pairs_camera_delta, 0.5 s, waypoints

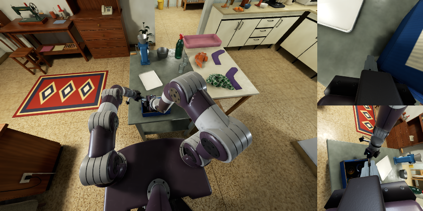R -102 -37 761, -57 -17 80, -9 -96 -27, 6. L -153 -71 1006, 48 17 86, 53 72 -44, 0. Base. Camera 860, 0 -53 -85

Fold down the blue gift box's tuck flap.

R: position x=+1 y=+20 z=+12 rotation rx=+23.8 ry=-2.5 rz=+1.6 grip=-6 | L: position x=+0 y=+0 z=+0 rotation rx=+0.2 ry=-0.1 rz=+0.2 grip=+3 | base forward=+0 left=+0 turn_left=+0.0
